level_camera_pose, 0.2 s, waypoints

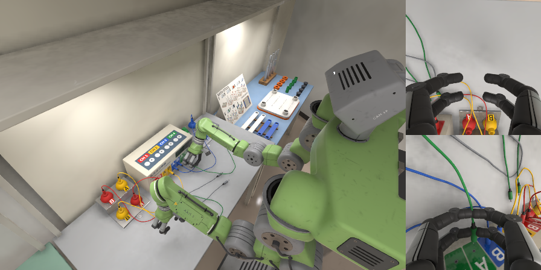R -43 936 742, -29 87 -41, -51 -50 -70, 0, tips 19 -6 128, 18 3 128, -18 10 128, -18 -10 128. L -117 878 393, 0 100 0, -57 0 -82, 33, tips 18 25 131, 18 -25 130, -18 -25 130, -18 25 130. Base. Camera 977, 2 68 73, 100 -3 0
R489734436471587459449450430000t500500500i500500500m500500500r500500500 L471719348500600500443500418033t500500500i500500500m500500500r500500500 B500500500

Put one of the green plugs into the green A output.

Rt499517487i500474477m500474481r500526479 Lm500499500r500501500
